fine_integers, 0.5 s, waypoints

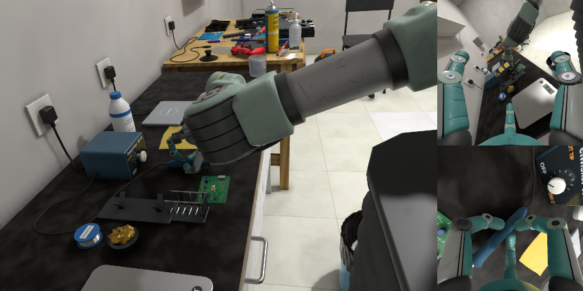R 565 -461 737, 55 0 -84, 42 -87 27, 18, tips 0 -19 132, 14 8 131, -14 9 132. L 512 67 980, -20 -98 -7, -97 21 -9, 142, tips 0 82 147, 71 -41 147, -71 -41 147. Camera 294 189 1197, 22 -83 -51, -98 -20 -9
56510,-46092,73728,27785,7458,8275,1844,0,-1922,13199,1397,813,13087,-1362,890,13214,51151,6657,97953,10507,-14193,10923,14210,0,8200,14657,7108,-4104,14654,-7107,-4103,14654

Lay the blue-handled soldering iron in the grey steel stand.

59428,-38069,80642,27335,7337,9115,279,0,-1376,12993,1243,725,13043,-855,288,12812,51106,6703,97981,10509,-14200,10926,14210,0,8200,14657,7108,-4104,14654,-7107,-4103,14654
